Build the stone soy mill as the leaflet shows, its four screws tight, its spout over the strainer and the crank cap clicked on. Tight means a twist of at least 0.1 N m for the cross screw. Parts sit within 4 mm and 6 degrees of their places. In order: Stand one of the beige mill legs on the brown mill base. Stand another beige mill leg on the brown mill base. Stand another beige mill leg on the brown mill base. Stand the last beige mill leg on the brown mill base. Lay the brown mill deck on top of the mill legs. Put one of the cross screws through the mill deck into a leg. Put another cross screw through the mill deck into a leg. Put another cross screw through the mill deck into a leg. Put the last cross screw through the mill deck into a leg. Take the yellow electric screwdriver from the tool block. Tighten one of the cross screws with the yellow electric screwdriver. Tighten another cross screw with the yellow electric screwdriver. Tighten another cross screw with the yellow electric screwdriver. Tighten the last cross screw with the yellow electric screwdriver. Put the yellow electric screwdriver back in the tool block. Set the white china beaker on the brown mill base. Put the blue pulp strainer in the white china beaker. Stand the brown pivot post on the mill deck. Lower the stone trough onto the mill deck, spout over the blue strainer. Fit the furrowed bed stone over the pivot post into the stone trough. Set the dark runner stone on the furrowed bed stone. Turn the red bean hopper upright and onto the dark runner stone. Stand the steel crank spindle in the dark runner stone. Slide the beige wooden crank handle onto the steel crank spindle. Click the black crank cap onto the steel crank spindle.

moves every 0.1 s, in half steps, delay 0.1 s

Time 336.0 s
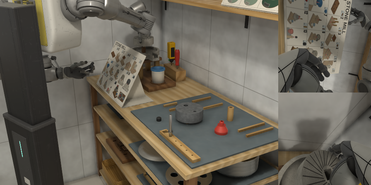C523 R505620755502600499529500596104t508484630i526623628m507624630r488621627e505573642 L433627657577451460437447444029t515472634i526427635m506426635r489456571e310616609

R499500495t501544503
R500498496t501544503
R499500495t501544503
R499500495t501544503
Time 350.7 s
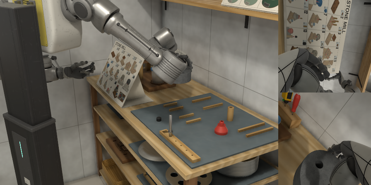C523 R547639648499600500578501563104t508484630i527624629m507624630r488620628e527599544 L433627656577451460437447443029t515472634i526427635m506426635r489456571e310616609

R472454588t500545503r501492502e512504599
R472454588t500545503e507500599
R470456587t500545503e503496599
R469454586t500545503e501492598
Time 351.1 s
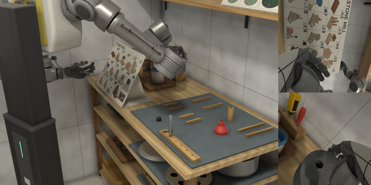C523 R542632667499600500578501563104t508484630i527624629m507624630r488620628e529600564 L433627656577451460437447443029t515472634i526427635m506426635r489456571e310616609

R467454585t500545503e497490597
R466454587t500545503e494486598
R466454587t500545503e490480596
R465456584t500545503e488478592
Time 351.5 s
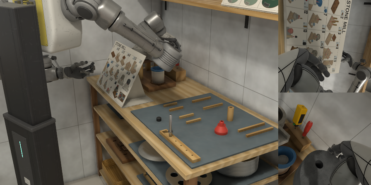C523 R536625686499600500578501563104t508484630i527624629m507624630r488620628e528599584 L433627656577451460437447443029t515472634i526427635m506426635r489456571e310616609

R465454584t500545503e484474590
R463458583t500545503e480472590
R462456585t500545503e477468588
R461456584501498498500t500545503e473466586
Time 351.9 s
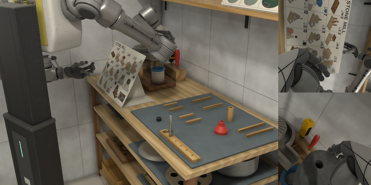C523 R529618706499600500578501563104t508484630i527624629m507624630r488620628e523593608 L433627657577451460437447443029t515472634i526427635m506426635r489456571e310616609

R462458582t500545503e471464582
R460460581t500545503e465462579
R459462583503498499500t500545503e461460579
R458462584t500545503e458454577
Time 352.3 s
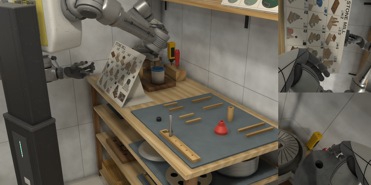C523 R521613724499600499577501563104t508484630i527624629m507624630r488620628e515585625 L433627657577451460437447444029t515472634i526427635m506426635r489456571e310616609

R457466582502498497500t500545503e451454576
R457468582502498497500t500545503e445452575
R456476581t500545503e438452571
R457484579503496499500t500545503e433452568
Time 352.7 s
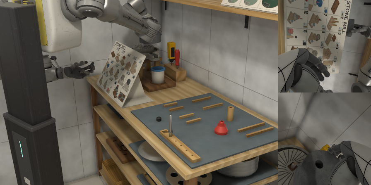C523 R514609740500600499576501564104t508484630i527624629m507624630r488620628e507578637 L433627657577451460437447444029t515472634i526427635m506426635r489456571e310616609

R460496569t500545503e433458556
R472510544t500545503e448474537
R486514520t500545503e467492518
R497506501t500545503e487498506
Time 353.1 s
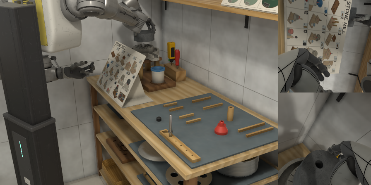C523 R505611755499600499575501566104t508484630i527624629m508624630r488620628e494570649 L432627657577450460437447444029t515472634i526427635m506426635r489456571e310616609

Rt500545503e496498502
R501486494t500545503
Rt500545503
Rt500545503
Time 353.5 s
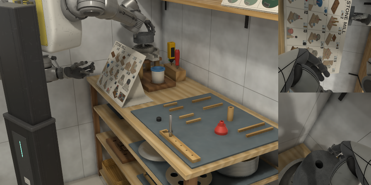C523 R505613756499600500575500566104t508484630i527624629m507624630r488620628e492571650 L433627657577451460437447444029t515472634i526427635m506426635r489456571e310616609

Rt500545503
R498488492t500545503
R497490489t500545503
R496492491501498498500t500545503
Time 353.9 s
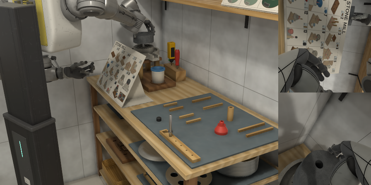C523 R505614756500600500575500566104t508484630i527624629m507624630r488620628e492571649 L432627657577451460437447444029t515472634i526427635m506426635r489456571e310616609

R497492494t500545503
Rt500545503
R499486495t500545503
Rt500545503
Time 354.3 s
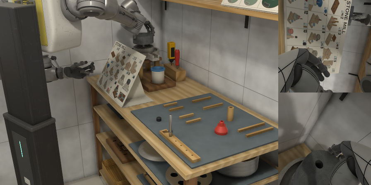C523 R505615756500600500575500566104t508484630i527624629m507624630r488620628e493573649 L433627657577451460437447444029t515472634i526427635m506426635r489456571e310616609

Rt500545503
R500486493t500545503
R501490491500502500500t500545503
R501494491t500545503
R500496493t500545503
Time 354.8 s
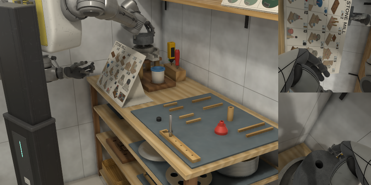C523 R505615755500600500575500566104t508484630i527624629m507624630r488620628e493573649 L433627657577451460437447444029t515472634i526427635m506426635r489456571e310616609

R499496495t500545503
R499496495t500545503
R499496495t500545503
R499496495t500545503
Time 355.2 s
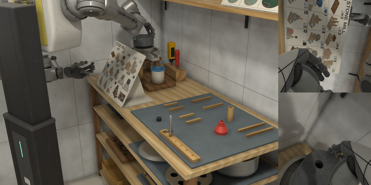C523 R505617755500600500575500566104t508484630i527624629m507624630r488620628e492574648 L433627657577451460437447444029t515472634i526427635m506426635r489456571e310616609

R499496495t500545503
R499496495t500545503
R499496495t500545503
R499496495t500545503
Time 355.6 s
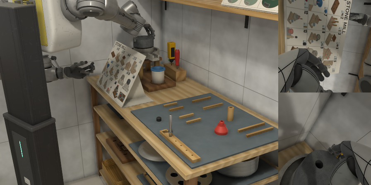C523 R505620755500600500575500566104t508484630i527624629m507624630r488620628e492575648 L433627657577451460437447444029t515472634i526427635m506426635r489456571e310616609

R499496495501502498500t500545503
R499496495t500545503
R499496495t500545503
Rt500545503
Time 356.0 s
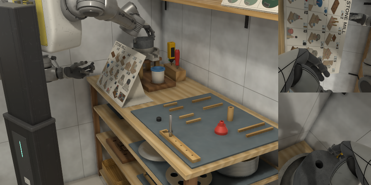C523 R505621755500600500576500565104t508484630i527624629m507624630r488620628e491575648 L433627657577451460437447444029t515472634i526427635m506426635r489456571e310616609

R500486496t500545503
Rt500545503m499482503
R499488495t500545503
Rt500545503
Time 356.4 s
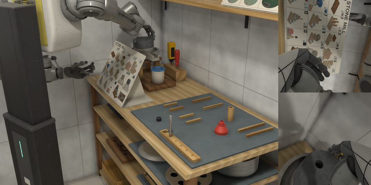C523 R505621755500600500576500565104t508484630i527624629m507624630r488620628e491575648 L433627657577451460437447444029t515472634i526427635m506426635r489456571e310616609

R499488495t500545503
Rt500545503
Rt500542504i497471508m499483503
R498496496t499520504i498485506m500492502r500496501
Rt500500499i500500501m501500500r500501500
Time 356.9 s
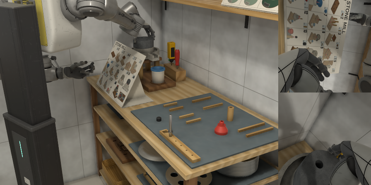C523 R505621755500600500576500565104t508484630i527624629m507624630r488620628e491575648 L433627657577451460437447444029t515472634i526427635m506426635r489456571e310616609

R499494495i501500500m500501500
R500494496500500500500t500499499i500499500m500500499r500501499
R500496496t500499500m500500499
Rt500499499i499500499m500501498r500501498
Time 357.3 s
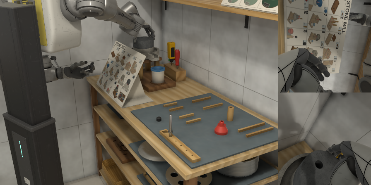C523 R505620755500600501576500565104t508482628i528627628m507626629r488622627e491575648 L432627657577451460437447444029t515472634i526427635m506426635r489456571e310616609

Rt499494498i499504496m500505495r501505496
Rt499488495i498506493m499508492r501509493
Rt499489496i498506494r501509493
Rt499494498i499502498m499502498
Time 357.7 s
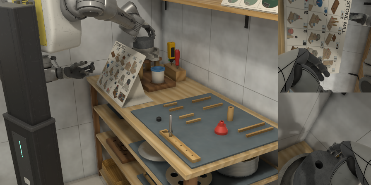C523 R505620755500600500576500565104t507474626i526631623m507632623r488629622e491575649 L432627657577451460437447443029t515472634i526427635m506426635r489456571e310616609

R500482496t500497498m500499501
R499456497t500499499i500499501
R500442496m500499501
R499446497
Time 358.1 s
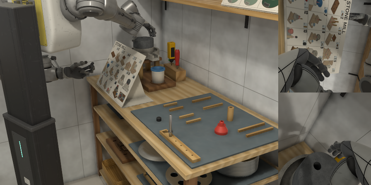C523 R505615755500600500576500565104t506470623i525632622m507632622r489632618e492573649 L432627657577451460437447444029t515472634i526427635m506426635r489456571e310616609

R500462496
hold
hold
R501498498
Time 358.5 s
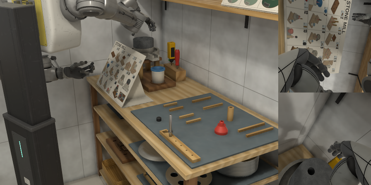C523 R505609755500600500576500565104t506469623i525632622m506632623r489632618e493571649 L432627657577451460437447444029t515472634i526427635m506426635r489456571e310616609

hold
hold
Rt500503502i500497503m500498501r500497501
Rt501509505i500491508m500494505r499474507
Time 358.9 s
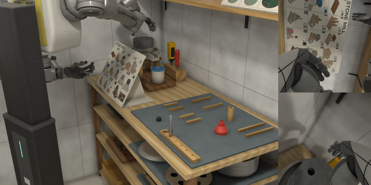C523 R505609755500600500576500565104t506469623i525632622m506632623r489632618e493571650 L432627657577451460437447444029t515472634i526427635m506426635r489456571e310616609

Rt502515508i500485511m500487509r498429493
Rt502517508i501486509m500484511r500420466
Ri500488506m500486508r502442451
hold
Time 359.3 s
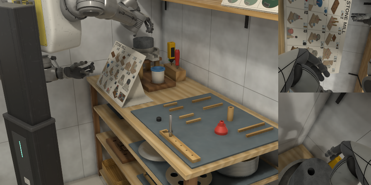C523 R505609755500600500576500565104t508486632i526618633m506618633r487554601e493571650 L432627657577451460437447444029t515472634i526427635m506426635r489456571e310616609

hold
Rr500499493
R503496490t500503501i500498501m500498500r500500495
R511496469500496500500t501506501i500494501m500495500
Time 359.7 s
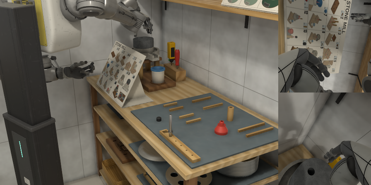C523 R505609755500600500576500565104t509490633i525613635m506612635r489543574e493571650 L432627657577451460437447444029t515472634i526427635m506426635r489456571e310616609

R520496445501492498500t501509501i500491501m500492500
R531490419501486498500t502510500i500490500m500490500e575542435
R537484404499482497500t502510500i500490500m500489500e583540421
R541486397498482499500t502509500i500490500m500489500e580536414
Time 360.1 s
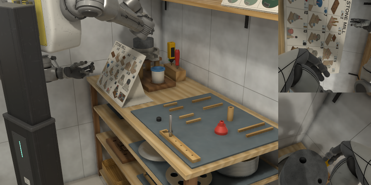C523 R509608743502600501571498571085t510500634i525601636m506603635r489544572e503578641 L432627657577451460437447444029t515472634i526427635m506426635r489456571e310616609

R542496395498484499500t502510500i500490500m500489500e572534412
R546504397498488499500t502510500i500491500m500489500
R546514397t502510500i500491500m500489500
R548520398497498501500t502510500i500490500m501489500
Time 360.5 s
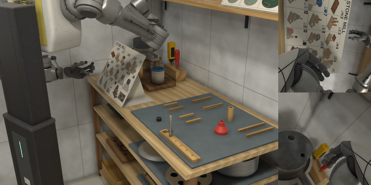C523 R520608719504600502563496577057t513514634i525588636m506587635r489544572e521588617 L432627657577451460437447443029t515472634i526427635m506426635r489456571e310616609

R548524398t502509500i500494500m501495500
R548524398t500502500i500495500m500495500
R545526399497502501500t500502500i500496500e532520401
R544528401500504500500t500499500i500497500m500499500e528516400
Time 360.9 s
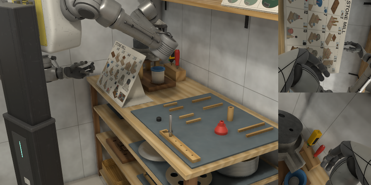C523 R528612701503600502563497578044t514520634i525581636m507580635r489544572e526593601 L433627656577451460437447443029t515472634i526427635m506426635r489456571e310616609

R544530401500506500500t501511498i500493498m500495498r500500498
R544530401497506501500t500501500i500499500m500499500r501500500
R543530402497506501500t500503500i500499500m500498500
R543530402499508502500t499497501i500503501m500502501r500500501
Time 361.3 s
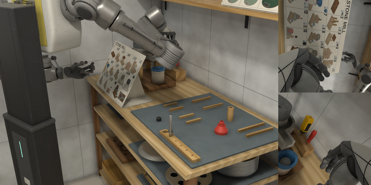C523 R538619681503600501566497575035t514525633i525576635m507577635r489544571e531596580 L433627656577451460437447443029t515472634i526427635m506426635r489456571e310616609

R542530400499508502500
R541530401500508500500e497494397
R541530401498508499500
R540530403500508500500
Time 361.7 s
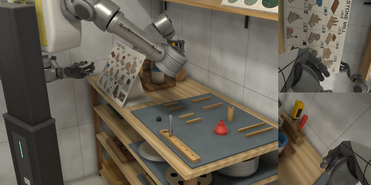C523 R548626657503600501571497571039t514523634i525578636m507578635r489544571e530596552 L433627656577451460437447443029t515472634i526427635m506426635r489456571e310616609

R540530403499510502500
R538530402499510502500
R538530402500510500500
R538530402500510500500
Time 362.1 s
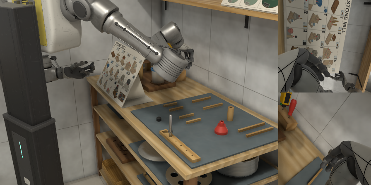C523 R557633637502600501575498566039t514523634i525578636m507578635r489544571e526594532 L433627656577451460437447443029t515472634i526427635m506426635r489456571e310616609

R538530402498510499500e479470416
R538530402497510501500
R538528402499510502500
R538528402500512500500
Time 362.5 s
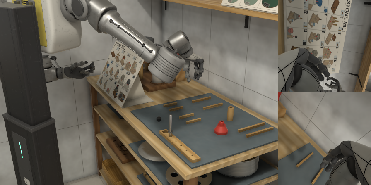C523 R566640616501600500580499560039t514523634i525578636m507578635r489544571e521587515 L433627656577451460437447443029t515472634i526427635m506426635r489456571e310616610

R537530401500512500500
R537530401500510500500
R537528401500510500500
R537528401498512499500
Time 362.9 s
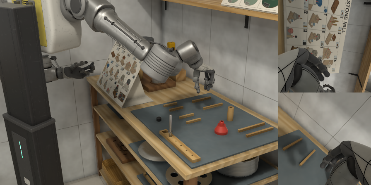C523 R573645598501600501584499555039t514523634i525578636m507578635r489544571e516583505 L433627656577451460437447443029t515472634i526427635m506426635r489456571e310616610

R537530401498512499500
R537532401500512500500e474478464
R535532404500512500500
R533534411498510499500
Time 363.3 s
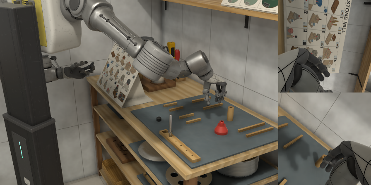C523 R581652577500600501588500548039t514523634i525578636m507578635r489544571e510578496 L433627656577451460437447443029t515472634i526427635m506426635r489456571e310616609

R529534422498508499500
R518532446500506500500
R509528468500504500500
R503516488
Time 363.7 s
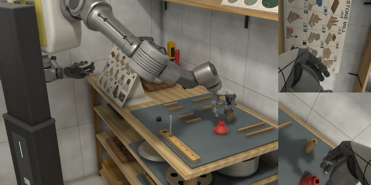C523 R586660563500600501590500543039t514523634i525578636m507578635r489544571e506577493 L433627656577451460437447443029t515472634i526427635m506426635r489456571e310616609

hold
hold
hold
hold
hold
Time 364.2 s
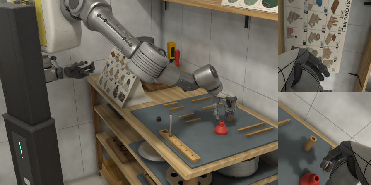C523 R587661562500600500590500543039t514523634i525578636m507578635r489544571e506578493 L433627656577451460437447443029t515472634i526427635m506426635r489456571e310616609

R497500505
R496500507
hold
hold
hold
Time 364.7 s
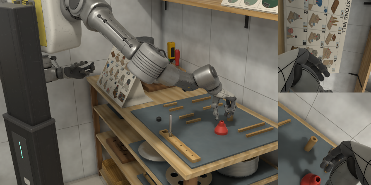C523 R587661563500600500590500543039t514523634i525578636m507578635r489544571e506579493 L433627656577451460437447443029t515472634i526427635m506426635r489456571e310616609

R497514501
R497530501t500503500i500497500m500498500
R497536501t501506500i500494500m500495500
R499528502i500493500m500495500
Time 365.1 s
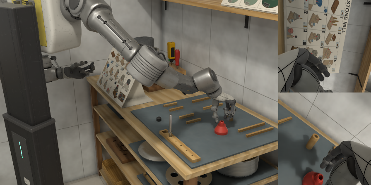C523 R586666563500600500590500543036t514524634i525577636m507577635r489544571e505581494 L433627656577451460437447443029t515472634i526427635m506426635r489456571e310616609

R498516499498502499500t501505500i500493500m500495500
R497506501t501504500i500493500m500495500
Rt501504500i500493500m500495500
Rt501504500i500493499m500495500
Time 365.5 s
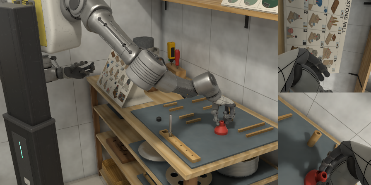C523 R586669563500600500591500542021t515531634i525567636m507570635r489544571e504585496 L433627656577451460437447443029t515472634i526427635m506426635r489456571e310616609

R498498499t501504500i500493499m500495500
Rt500499500i500493500m500495500
Rt500504499i500498499m500498499
Rt501513496i499495497m500495497r500500498
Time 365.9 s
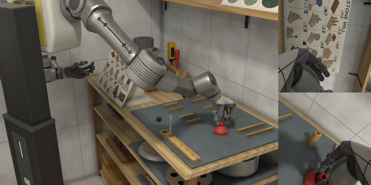C523 R587669563500600500591500542017t515531635i526561636m507566636r489544571e504585496 L433627656577451460437447443029t515472634i526427635m506426635r489456571e310616609

Rt502522493i498494496m500493496r500500497
Rt502523492i498491496m499490495r500500497
Rt502522493r500500497
Rt502521493r500500497
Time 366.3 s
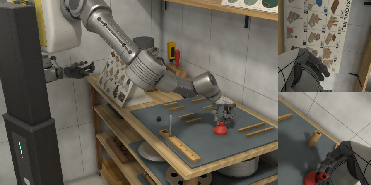C523 R586669563500600500591500542015t516534634i526563635m507568635r489544569e504585496 L433627656577451460437447443029t515472634i526427635m506426635r489456571e310616609

R499496502t502521493r500500497 L501498503t500502500i500499500m500498500
R496474507501500503500t502521493r500500497 L514486515503500499500t499505500i500495500m500495500
R493446517504500505500t502520493r500501497 L531474530508502498500t499509500i500492500m500492500
R484428539510502510500t502520493r500501497 L546460548515504497500t498510500i500489500m500490500
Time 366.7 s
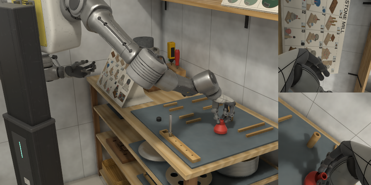C523 R586666563499600500591501542015t516534634i526563635m506568636r489544565e505584495 L435625658577451459437448443035t514475634i526424635m507423635r489456571e310617611

R478422561516504516500t502520493r500501497 L555450560523506497500t498511500i500489500m500489500
R470424575521504519500t502520493e534448501 L560440567530506496500t498511500i500489500m500489500e550544589
R466426582525502521500t502520493r500501498e532452505 L561438566532504497500t498511499i500489500m500489499
R462430582526502522500t502520493 L562434564533502498500t499509499i500492500m500492500
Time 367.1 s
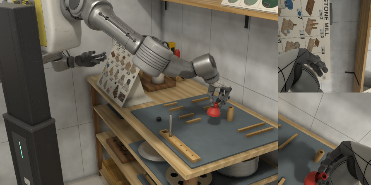C523 R580649579486598515591507540015t516534634i526563635m506568636r489545561e511572494 L449613672573459446432462437065t512489634i526408635m507408635r489456571e321628632

R458432580528502523500t502520493r500502499 L562434561535502500500
R454434580528500523500t502520493 L562434561535500500500
R451434580531500523500t502520493 L562436561534498501500
R449436579532498521500t502520493 L564436560536498502500
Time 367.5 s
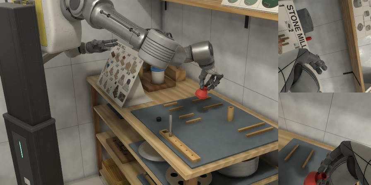C523 R570635596472590534590513541015t516534634i526563635m506568636r489547560e514568495 L462600684573474436431479430075t511495633i526404635m507404636r489456571e336633652

R448438578534498522500t502520493 L569438556535496504500e596508577
R448438578534496522500t502520493 L574442552532496505500e601502568
R445438579535496520500t502520493 L576448544531496506500
R443440578536496518500t502520493 L573462526525494505500
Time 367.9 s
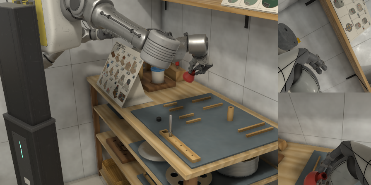C523 R559622614458574552587516547015t516534634i526563635m506568636r489547560e515570497 L478589695574493433433495426075t511495633i526404635m507404636r489456571e356633669

R440444576536494518500t502520493 L565476508519494504500e571494532
R437444577536492518500t502520493 L549488487e545494522
R436448578536492518500t502520493 L534496478503498502500e530498504
R435450580536492518500t502520493 L516498484
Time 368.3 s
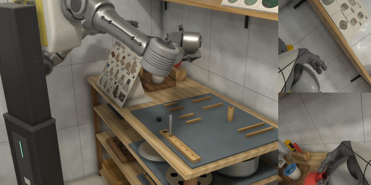C523 R548612628449557564583515553015t516534634i526563635m506568636r489547560e515576500 L489586695575500434434500425075t511495633i526404635m507404636r489456571e365632674

R433452579536490518500t502520493 L504500493
R432456581534488517500t502520493
R431458583534488517500t502520493
R430460584532488516500t502520493
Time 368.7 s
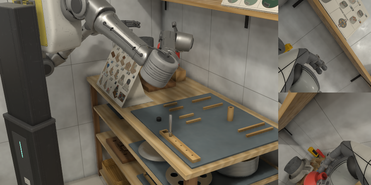C523 R533601647436529571576510564015t516534634i526563635m506568636r489547560e515592512 L491586693576500435435500424075t511495633i526404635m507404636r489456571e367632672

R430462584530488515500t502520493
R430466584530486513500t502520493
R430468584526486511500t502520493
R434468582520490509500t502520493
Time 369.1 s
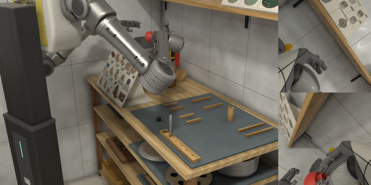C523 R520594663428510569570504572015t516534634i526563635m506568636r489547560e515602523 L491586693576500435435500424075t511495633i526404635m507404636r489456571e367632672

R440466576514492508500t502520493
R450470561509496505500t502520493
R464476542506498501500t502520493
R481484521t502520493
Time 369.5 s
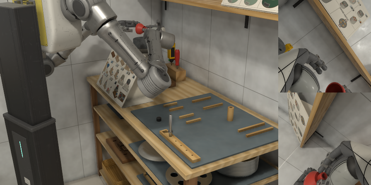C523 R509588677425501566566501575015t516534634i526563635m506568636r489547560e512612540 L491586694576500435435500424075t511495633i526404635m507404636r489456571e367632672

Rt502520493
Rt502520493
Rt502520493
Rt502520493
